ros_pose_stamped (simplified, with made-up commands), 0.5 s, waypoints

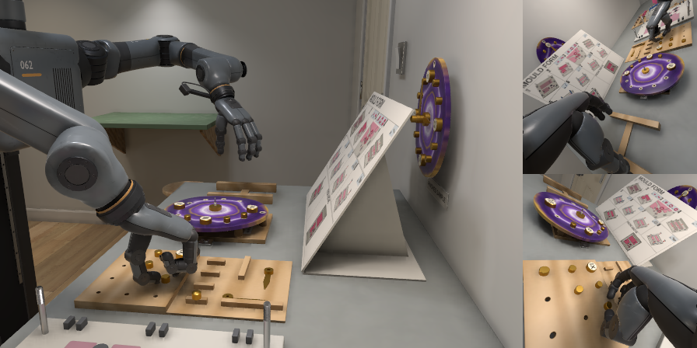R 527 -333 3, 0 0 -100, 77 64 -1, 8, tips 17 29 108, 25 63 109, 6 43 75, -13 40 66. L 507 156 101, 0 0 -100, -80 60 0, 82, tips 17 3 124, 28 -96 124, 6 -96 125, -17 -96 121. Base. Camera 765 -876 313, -17 95 -25, 98 18 0
right_pose: {position: {x: 0.5265, y: -0.3326, z: 0.0033}, orientation: {x: -0.423, y: -0.906, z: 0.003, w: 0.000}}
right_gripper: {position: 0.0076}
right_thumb: {thumb_x: 0.0170, thumb_y: 0.0292, thumb_z: 0.1079}
right_index: {index_x: 0.0254, index_y: 0.0631, index_z: 0.1094}
right_middle: {middle_x: 0.0056, middle_y: 0.0435, middle_z: 0.0746}
right_ring: {ring_x: -0.0131, ring_y: 0.0404, ring_z: 0.0662}
left_pose: {position: {x: 0.5069, y: 0.1561, z: 0.1009}, orientation: {x: 0.445, y: -0.896, z: 0.000, w: 0.003}}
left_gripper: {position: 0.0821}
left_thumb: {thumb_x: 0.0171, thumb_y: 0.0029, thumb_z: 0.1236}
left_index: {index_x: 0.0281, index_y: -0.0957, index_z: 0.1245}
left_middle: {middle_x: 0.0056, middle_y: -0.0957, middle_z: 0.1247}
left_ring: {ring_x: -0.0170, ring_y: -0.0961, ring_z: 0.1210}
base: {forward: 0.0000, left: 0.0000, turn_left: 0.000}

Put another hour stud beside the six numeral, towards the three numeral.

right_pose: {position: {x: 0.5273, y: -0.3318, z: 0.0012}, orientation: {x: -0.423, y: -0.906, z: 0.003, w: 0.000}}
right_gripper: {position: 0.0009}
right_thumb: {thumb_x: 0.0170, thumb_y: 0.0318, thumb_z: 0.1069}
right_index: {index_x: 0.0249, index_y: 0.0558, index_z: 0.1086}
right_middle: {middle_x: 0.0056, middle_y: 0.0435, middle_z: 0.0747}
right_ring: {ring_x: -0.0133, ring_y: 0.0405, ring_z: 0.0662}
left_pose: {position: {x: 0.5069, y: 0.1562, z: 0.1008}, orientation: {x: 0.445, y: -0.896, z: 0.000, w: 0.003}}
left_thumb: {thumb_x: 0.0170, thumb_y: 0.0021, thumb_z: 0.1238}
left_index: {index_x: 0.0280, index_y: -0.0959, index_z: 0.1245}
left_middle: {middle_x: 0.0056, middle_y: -0.0959, middle_z: 0.1247}
left_ring: {ring_x: -0.0171, ring_y: -0.0959, ring_z: 0.1210}
